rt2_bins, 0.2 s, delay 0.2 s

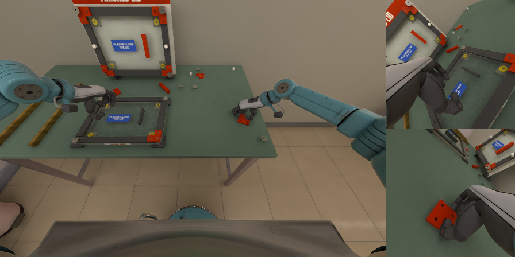R 578 -246 -4, 0 0 -100, 40 92 0, 14, tips 17 26 107, 17 66 108, 6 43 69. L 493 320 138, 1 0 -100, -95 31 -1, 22, tips 17 -22 106, 17 -73 108, 6 -44 74. Base. Head 0 55. Camera 160 0 501, 57 0 -82, 0 -100 0

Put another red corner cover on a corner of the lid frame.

0 128 128 131 128 128 128 255 128 128 128 128 128 128 128 128 127 128 128 128 128 128 128 196 128 128 128 128 128 128 128 128 128 128 128 128 128 128
